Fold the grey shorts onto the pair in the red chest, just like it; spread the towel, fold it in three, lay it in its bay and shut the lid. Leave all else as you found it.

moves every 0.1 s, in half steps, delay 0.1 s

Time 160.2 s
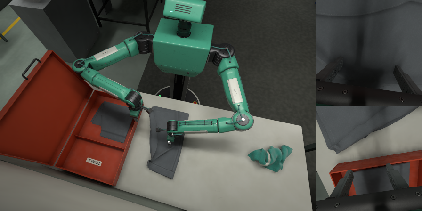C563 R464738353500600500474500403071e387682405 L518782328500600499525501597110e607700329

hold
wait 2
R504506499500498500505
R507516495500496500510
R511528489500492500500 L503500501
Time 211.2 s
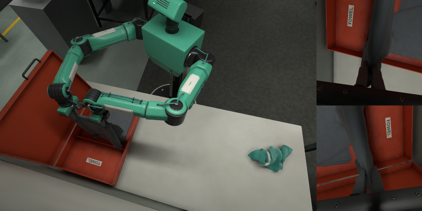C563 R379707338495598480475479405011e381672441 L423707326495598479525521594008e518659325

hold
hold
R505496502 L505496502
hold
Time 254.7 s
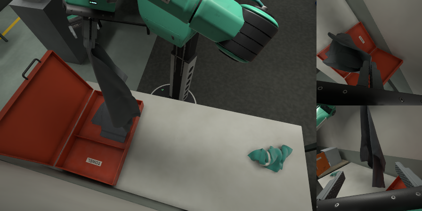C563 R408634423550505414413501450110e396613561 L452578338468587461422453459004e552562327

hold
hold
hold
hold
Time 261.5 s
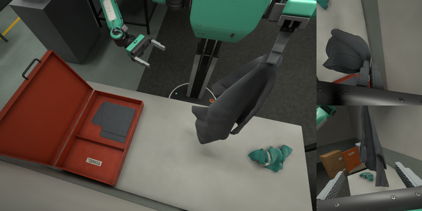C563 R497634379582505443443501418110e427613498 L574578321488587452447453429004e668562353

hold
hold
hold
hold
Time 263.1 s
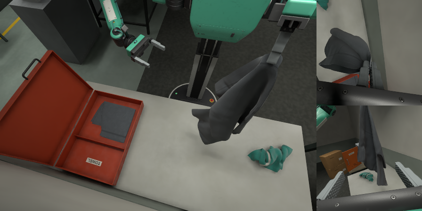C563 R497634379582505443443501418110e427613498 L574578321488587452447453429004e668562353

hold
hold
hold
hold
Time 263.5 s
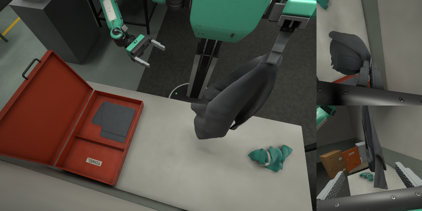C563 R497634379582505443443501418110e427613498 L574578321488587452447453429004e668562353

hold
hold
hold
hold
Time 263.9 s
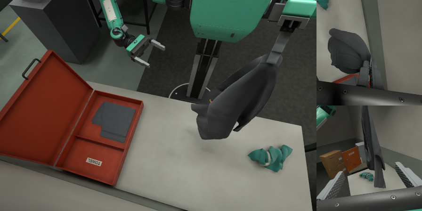C563 R497634379582505443443501418110e427613498 L574578321488587452447453429004e668562353

hold
hold
hold
hold
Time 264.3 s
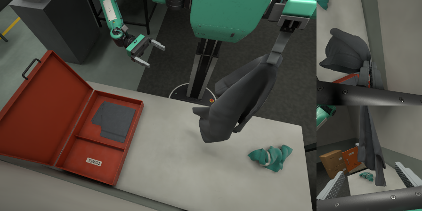C563 R497634379582505443443501418110e427613498 L574578321488587452447453429004e668562353

hold
hold
hold
hold
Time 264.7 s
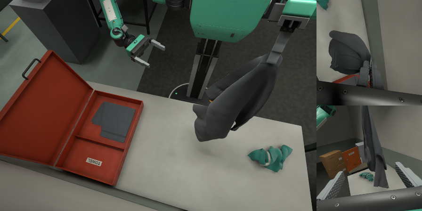C563 R497634379582505443443501418110e427613498 L574578321488587452447453429004e668562353

hold
hold
hold
hold
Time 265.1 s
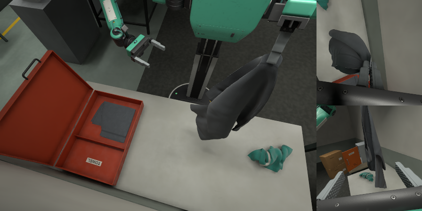C563 R497634379582505443443501418110e427613498 L574578321488587452447453429004e668562353

hold
hold
hold
hold
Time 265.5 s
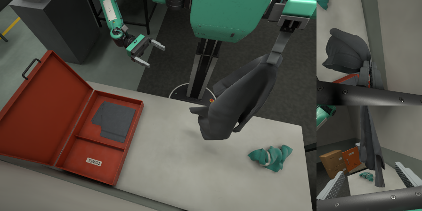C563 R497634379582505443443501418110e427613498 L574578321488587452447453429004e668562353

hold
hold
hold
hold
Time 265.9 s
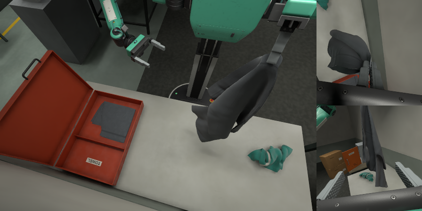C563 R497634379582505443443501418110e427613498 L574578321488587452447453429004e668562353

hold
hold
hold
hold
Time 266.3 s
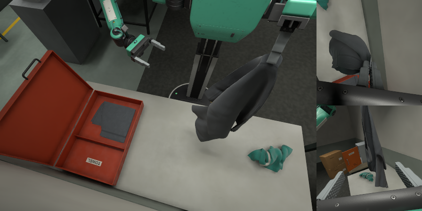C563 R497634379582505443443501418110e427613498 L574578321488587452447453429004e668562353

hold
hold
hold
hold
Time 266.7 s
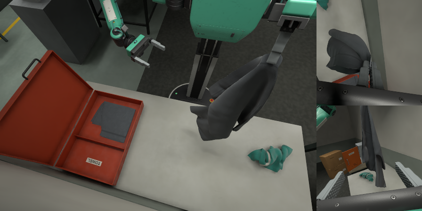C563 R497634379582505443443501418110e427613498 L574578321488587452447453429004e668562353

hold
hold
hold
hold
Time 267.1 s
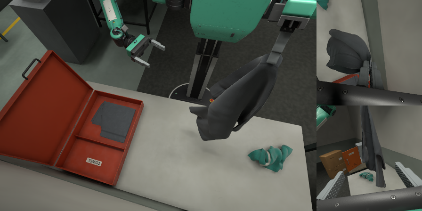C563 R497634379582505443443501418110e427613498 L574578321488587452447453429004e668562353

hold
hold
hold
hold
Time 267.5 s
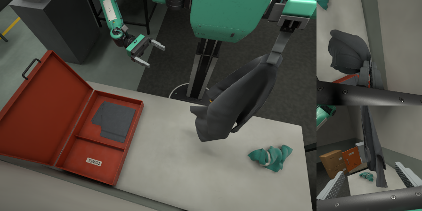C563 R497634379582505443443501418110e427613498 L574578321488587452447453429004e668562353

hold
hold
hold
hold
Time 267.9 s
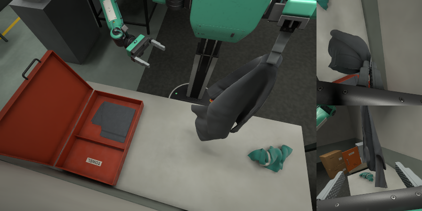C563 R497634379582505443443501418110e427613498 L574578321488587452447453429004e668562353

hold
hold
hold
hold
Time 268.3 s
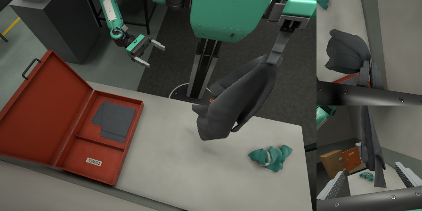C563 R497634379582505443443501418110e427613498 L574578321488587452447453429004e668562353

hold
hold
hold
hold
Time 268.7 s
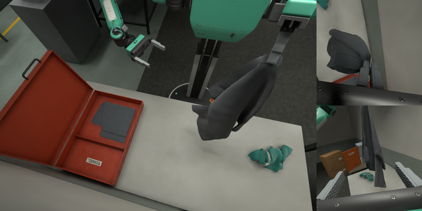C563 R497634379582505443443501418110e427613498 L574578321488587452447453429004e668562353

hold
hold
hold
hold
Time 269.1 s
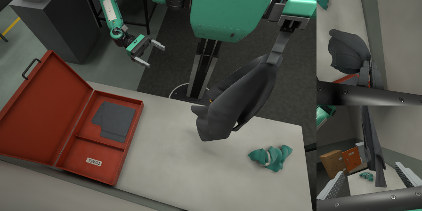C563 R497634379582505443443501418110e427613498 L574578321488587452447453429004e668562353

hold
hold
hold
hold
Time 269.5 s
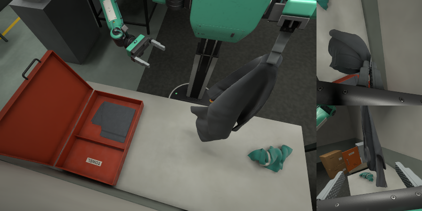C563 R497634379582505443443501418110e427613498 L574578321488587452447453429004e668562353

hold
hold
hold
hold
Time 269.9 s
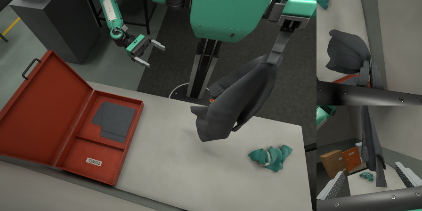C563 R497634379582505443443501418110e427613498 L574578321488587452447453429004e668562353

hold
hold
hold
hold
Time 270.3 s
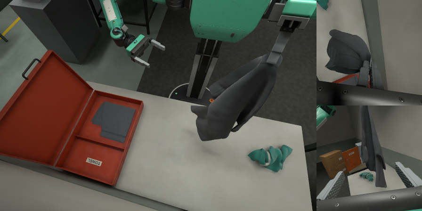C563 R497634379582505443443501418110e427613498 L574578321488587452447453429004e668562353

hold
hold
hold
hold
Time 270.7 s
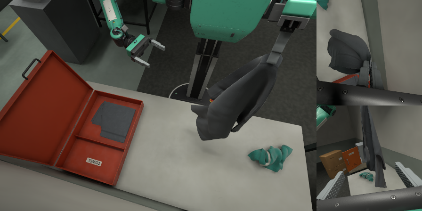C563 R497634379582505443443501418110e427613498 L574578321488587452447453429004e668562353

hold
hold
hold
R505498502500500500497
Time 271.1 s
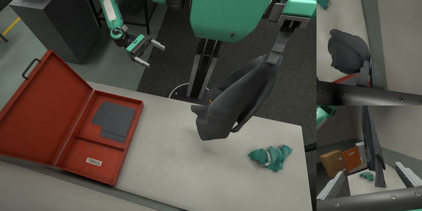C563 R497634379582505443443501418110e427613498 L574578321488587452447453429004e668562353

R509504501
R514512497500500500496
R520520492
R526526490500498500496
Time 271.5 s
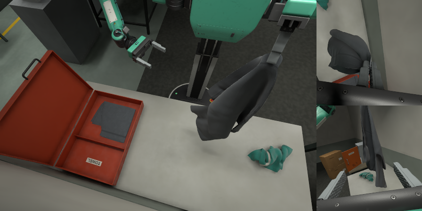C563 R500637377582505443443501418103e426614495 L574578321488587452447453429004e668562353

R532534488
R537540485498498501496
R539542485
R538542483501498502497
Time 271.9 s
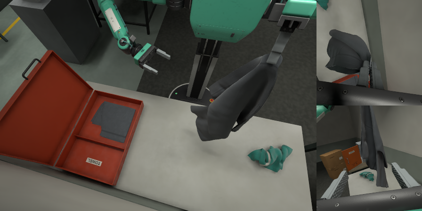C563 R507645374583504444444500417095e424616486 L574578321488587452447453429004e668562353

R538544483
R538544483500498500496
R538542483
R537542485501498502496
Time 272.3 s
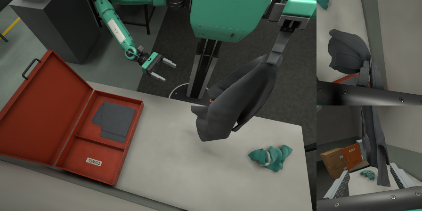C563 R514654370584504446446500416088e422620476 L574578321488587452447453429004e668562353

R534536487
R528530489498500501496
R523522493
R516514496500498500500
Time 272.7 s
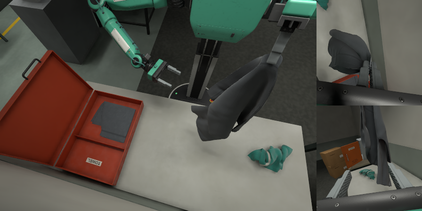C563 R520663366584504446446500416080e422626466 L574578321488587452447453429004e668562353

R508506499
hold
R503498503
hold
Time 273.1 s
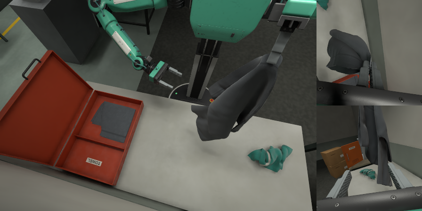C563 R521664366585505447447500415080e422627464 L574578321488587452447453429004e668562353

hold
R508494499501502502500
R514490497501504504497
R522486496501504504500
R529482493503504503497
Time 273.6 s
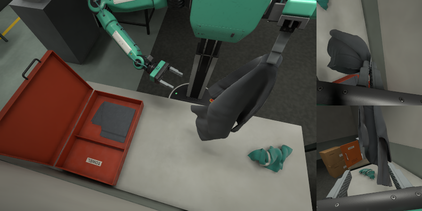C563 R522663365584506446446500416079e422627464 L574578321488587452447453429004e668562353

R535478491504506505500
R541472488505506507500
R541472488506508509500
R541472488503508507497
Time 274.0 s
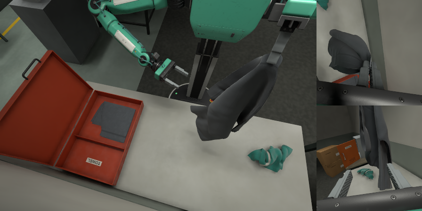C563 R530658362581512442442500419076e423628458 L574578321488587452447453429004e668562353

R541474488505508507500
R541474488505508507500
R535476491502506506500e509520462
R529480493502504506500
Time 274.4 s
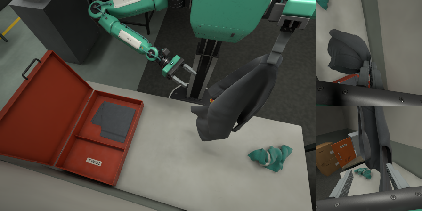C563 R539652359577518438437500422073e424632450 L574578321488587452447453429004e668562353

R522484496503504503500
R516488498501504502497
hold
R505496502
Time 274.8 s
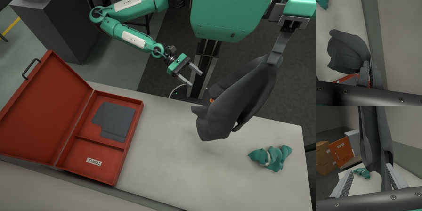C563 R542650358575520436435500424070e425633446 L574578321488587452447453429004e668562353

hold
hold
hold
hold
R508500499
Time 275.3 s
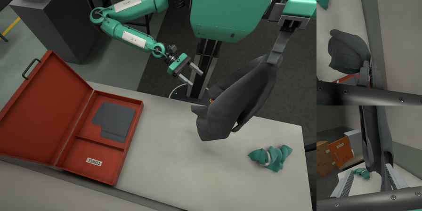C563 R543649358574520436435500424070e425634446 L574578321488587452447453429004e668562353

R515502494500500500497
R523504489
R528506485
R535508480
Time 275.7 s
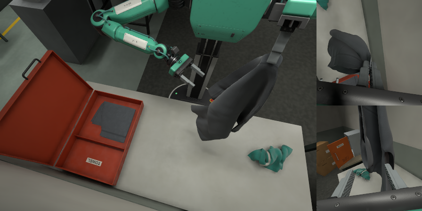C563 R545650356574520436435500424067e427636442 L574578321488587452447453429004e668562353

R542510475500500500497
R543510472
R542510475
R537508479
